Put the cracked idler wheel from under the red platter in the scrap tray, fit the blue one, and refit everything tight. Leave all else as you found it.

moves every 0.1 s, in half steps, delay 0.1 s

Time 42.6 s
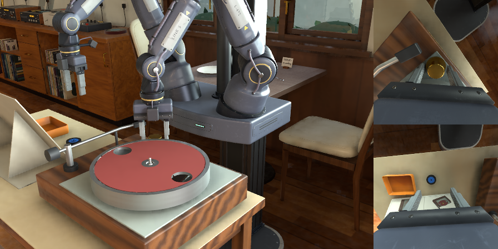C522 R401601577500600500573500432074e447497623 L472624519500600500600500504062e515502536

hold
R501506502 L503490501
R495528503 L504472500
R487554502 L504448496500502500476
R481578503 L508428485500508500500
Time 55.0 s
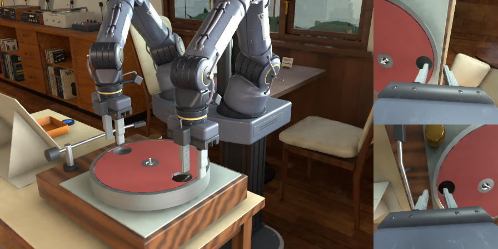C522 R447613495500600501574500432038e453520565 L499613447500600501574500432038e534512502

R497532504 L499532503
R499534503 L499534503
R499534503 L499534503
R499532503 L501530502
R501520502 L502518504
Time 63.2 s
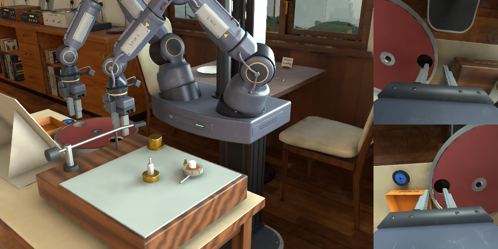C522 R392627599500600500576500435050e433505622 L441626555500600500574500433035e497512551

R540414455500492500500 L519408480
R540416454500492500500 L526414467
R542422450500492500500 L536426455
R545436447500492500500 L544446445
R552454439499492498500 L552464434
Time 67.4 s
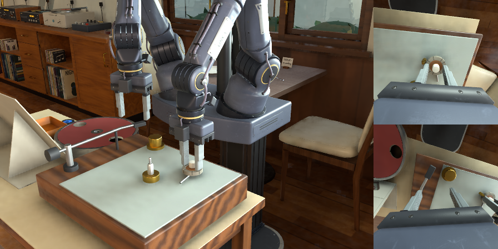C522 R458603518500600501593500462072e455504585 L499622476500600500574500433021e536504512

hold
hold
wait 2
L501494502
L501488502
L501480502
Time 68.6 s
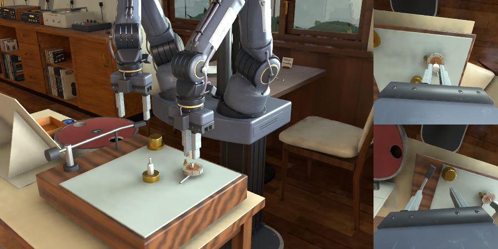C522 R458603518500600501593500462072e455504585 L499614476500600500574500433016e541501516

hold
hold
L504478500
R503498501 L513458494
R516496488500496500500 L528450480
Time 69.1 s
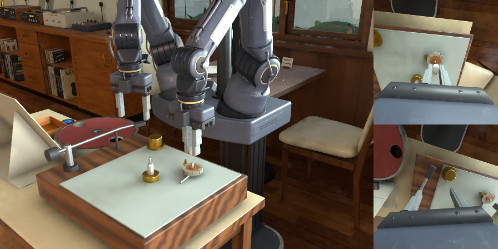C522 R459603518500600501593500462072e455504585 L501609475500600500574500433016e543500517

R533496468500490500500 L543454465
R551496450498484501500 L557470454
R564498439498482501500 L567484447
R569498432500480500500 L573494444
R571498431500480500500 L572498442
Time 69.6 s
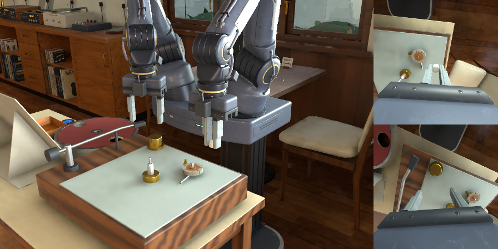C522 R472602504500600501597501475072e461510573 L516603462500600500574500433016e551500517

R569500432499480498500 L570498443
R569500432499480498500 L573498444
R571500431499480498500 L575498443
R570502434498480501500 L573498444
R560516441498480501500 L572498442
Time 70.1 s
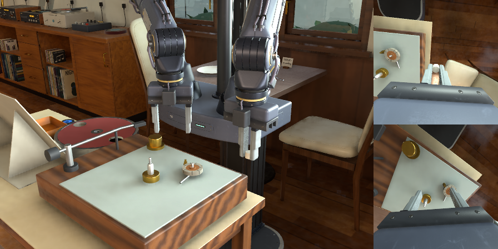C522 R491603485500600501600500494072e472522558 L535603446500600501574500433016e554503511

R551530450498482501500 L567498447
R537538466499488498500 L542498468
R521538483499492498500
R508532494
R502520499
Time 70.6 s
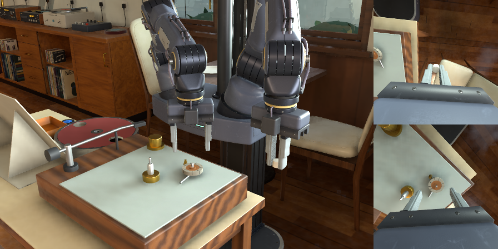C522 R499612476500600501600500505072e479534550 L545603438500600500574500433016e555506507

R501512502
R499506503
hold
hold
hold
R500516504
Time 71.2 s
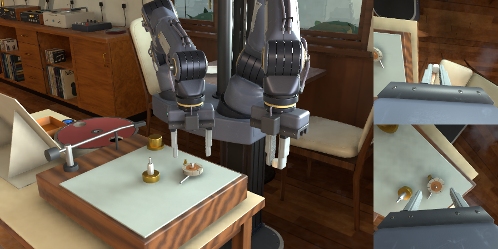C522 R499614476500600501600500504072e479535549 L545603438500600500574500433016e555506507

R500532504
R500538504
R500532504
R500528504
R499522503
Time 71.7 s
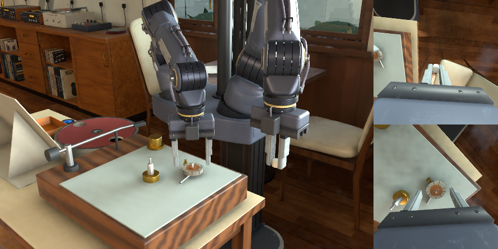C522 R500622477500600501600500504072e479538548 L545603438500600500574500433016e555506507

R499514503
hold
hold
R499496503500500500470
hold
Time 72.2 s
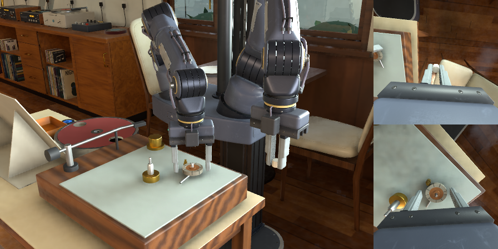C522 R499625477500600501600500504072e479539547 L545603438500600500574500433016e555506507

hold
hold
hold
hold
hold
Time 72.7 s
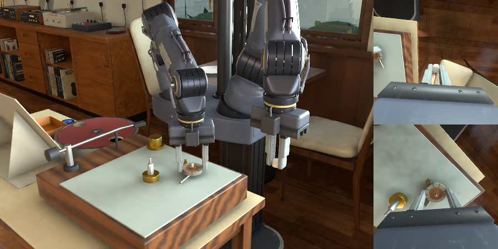C522 R500625477501600501600499504053e479539547 L545603438500600500574500433016e555506507

hold
R499488503
R499476503
R499462503
R497456504
R490440512498502501500
R483428520498504501500
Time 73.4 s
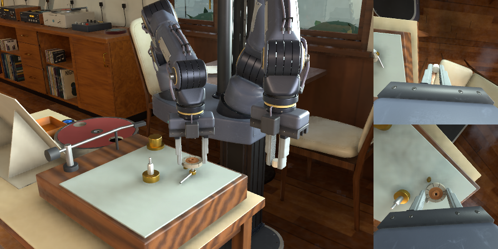C522 R499617477500600500600500504053e478533550 L545603438500600500574500433016e555506507

R468432534500508500500
R451442546502510499500
R437464558502512499500
R428482567500512500500
R424494571500512500500
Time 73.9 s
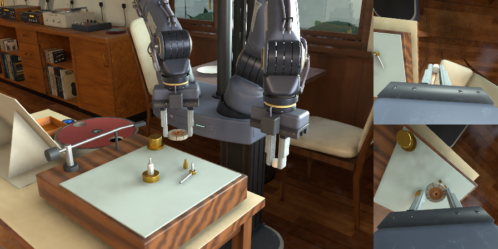C522 R487603488500600500600500496053e468518562 L544603438500600500574500433016e555506507

R422496572501512502500
R424498571501512502500
R424498571500510500500
R420498573502512499500
R422498572502512499500
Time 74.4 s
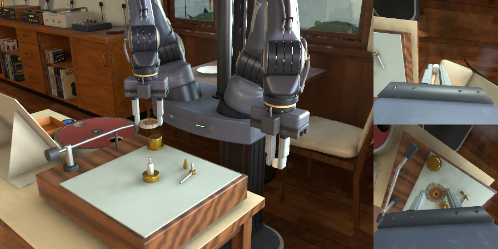C522 R466602506500600500599500485053e456508578 L545603438500600500574500433016e555506506

R422498572500512500500
R422498572500512500500
R420498573501512502500
R422498572500512500500
R420498573500512500500
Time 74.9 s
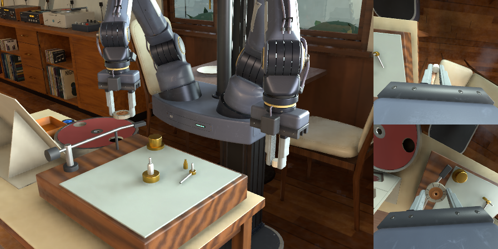C522 R445602525500600500597500474053e448502594 L545603438500600500574500433016e555506506

R422498572500512500500
R424498571501512502500
R422498572501512502500
R422500572500512500500
R422500572500512500500
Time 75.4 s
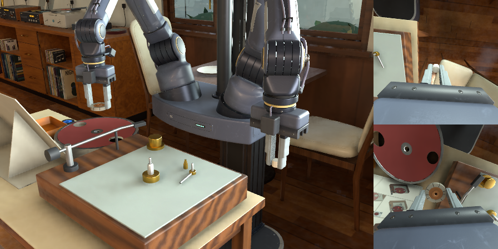C522 R424602544500600500593500463053e444500608 L545603439500600500574500433016e555506506

R420498573500512500500
R422498572500512500500
R422498572501512502500
R422498572501512502500
R424498571500512500500
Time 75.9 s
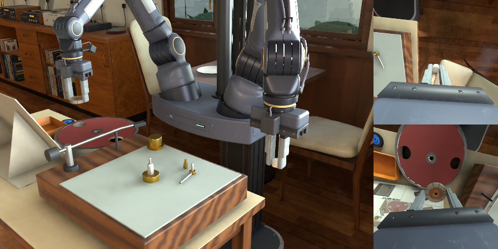C522 R403602563500600500588500453053e441500618 L544603439500600500574500433016e555506506

R423498569500512500500
R422500572500512500500
R424500571501512502500
R425500569501512502500
R423502569500512500500
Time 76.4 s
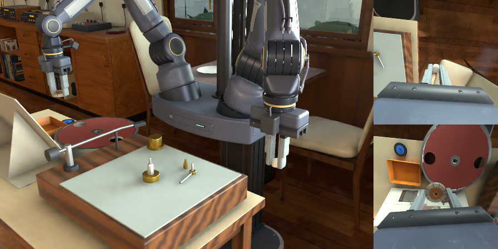C522 R382602582500600500583500444053e436503622 L544603439500600500574500433016e555506506

R431516563500512500500
R438534560501512502500
R445554552501512502500
R451572546500512500500
R455584540500512500500
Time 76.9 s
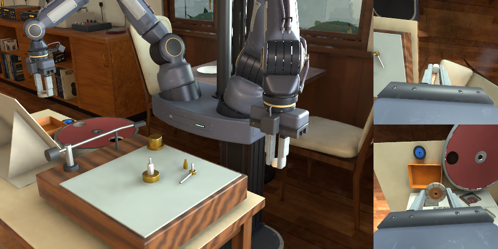C522 R365611597500600500576500435053e424511621 L544602439500600500574500433016e555506506

R463580534499510503500
R478566524
R491548513501502502500
R497524504 L503500501
hold
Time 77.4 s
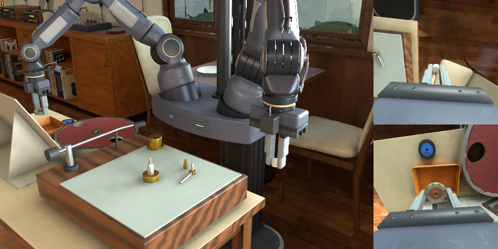C522 R358629604500600501572500430053e416520619 L544602439500600500574500433016e555506506

R503498501
R503498501
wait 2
R502498499
hold
R502498499
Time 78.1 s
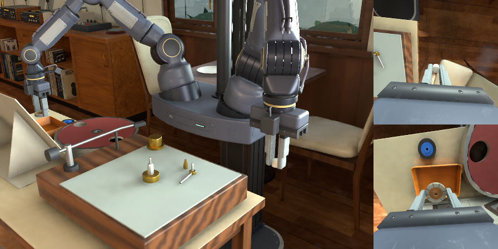C522 R358629604500600501572501430053e416520619 L544603439500600500574500433016e555506506

hold
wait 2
R506516504
R509534505
R509552505
R506558504
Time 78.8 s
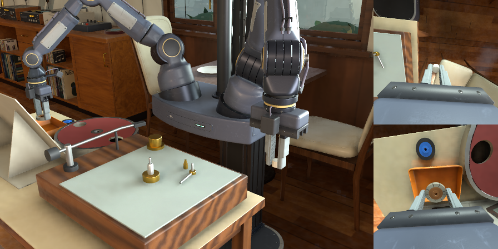C522 R359636604500600501572501430053e413523618 L544603439500600500574500433016e555506506

R504554504
R504544503
R503532501
R500522500
R501510502
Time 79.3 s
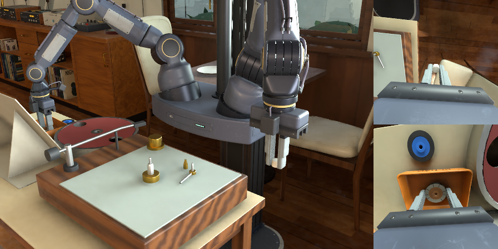C522 R360647604500600501572500430053e409529617 L544603439500600500574500433016e555506506

R501504502
hold
hold
R501500502500500500500
hold
hold
hold
R501498502
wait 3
R501498502500500500513
hold
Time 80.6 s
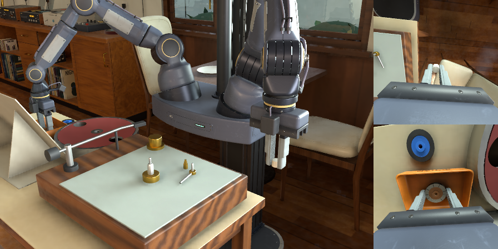C522 R360647604500600500572500430053e409529617 L544603439500600500574500433016e555506506

hold
hold
hold
R503486501
R503466501500500500508
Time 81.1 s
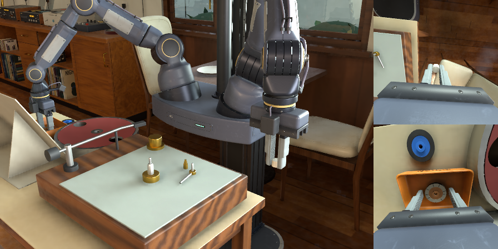C522 R360646604500600500572500430066e410528617 L544603439500600500574500433016e555506506

R506442508
R512426521
R526430539498498501500
R537450557
R546478571500496500500
